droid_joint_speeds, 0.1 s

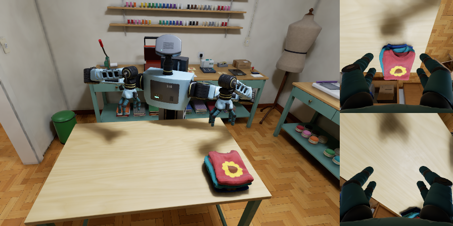R joints 106 49 -75 131 109 -104 -73, 334 -139 231, 13 -3 -99, -92 37 -14, 94, tips 18 -55 131, 19 55 131, -19 55 131, -19 -55 131. L joints 111 102 -74 134 107 -115 -31, 289 384 242, 12 6 -99, -42 91 0, 95, tips 19 56 131, 19 -56 132, -19 -55 131, -19 55 131. Torso joints 619. Base. Camera 1145 343 788, -82 -24 -53, -30 95 4

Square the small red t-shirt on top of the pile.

[0.02, -0.01, 0.01, -0.03, 0.03, -0.02, -0.01, 0.15, 0.000, 0.000, 0.000, 0.000, 0.000, 0.000, 0.000, 0.000, 0.000, 0.000, 0.000, 0.000, -0.44, 0.18, 0.61, 0.23, 0.30, 0.05, 0.11, 0.15, 0.000, 0.000, 0.000, 0.000, 0.000, 0.000, 0.000, 0.000, 0.000, 0.000, 0.000, 0.000, -0.011, 0.000, 0.000, 0.00]
